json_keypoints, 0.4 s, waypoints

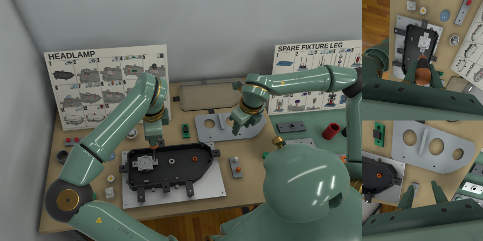R 479 -97 129, 1 0 -100, 27 -96 0, 44. L 504 210 205, 0 0 -100, 97 -22 0, 29. Base. Camera 89 314 902, 52 -24 -82, -37 -93 4
{"right": {"points": [477.7, -97.2, 248.6, 470.0, -66.0, 128.6, 487.2, -128.1, 128.6]}, "left": {"points": [504.2, 209.4, 325.1, 528.1, 204.5, 205.1, 480.5, 215.4, 205.1]}, "base": [0.0, 0.0, 0.000]}

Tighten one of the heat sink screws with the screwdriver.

{"right": {"points": [477.9, -97.1, 248.4, 470.1, -66.0, 128.4, 487.4, -128.1, 128.5]}, "left": {"points": [504.9, 209.5, 317.4, 514.6, 210.7, 197.4, 494.6, 209.6, 197.5]}}
